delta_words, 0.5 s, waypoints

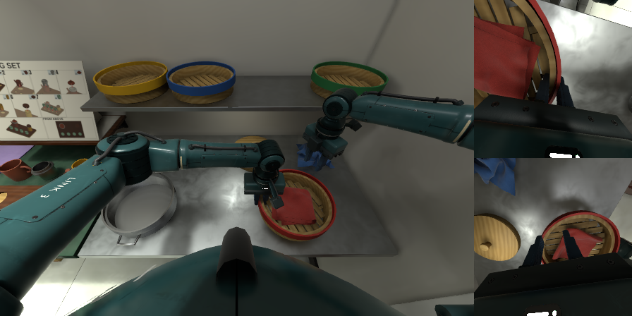R 249 420 387, 0 100 0, 46 0 -89, 38. L 75 505 296, -1 100 0, -100 -1 0, 14. Base. Head 0 46. Camera 611, 0 72 70, 100 0 0

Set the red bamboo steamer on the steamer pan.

R left 39 up 1 near 2 cw 9 L left 101 up 28 away 6 tipaway 0 close 14 B500500500 E501500
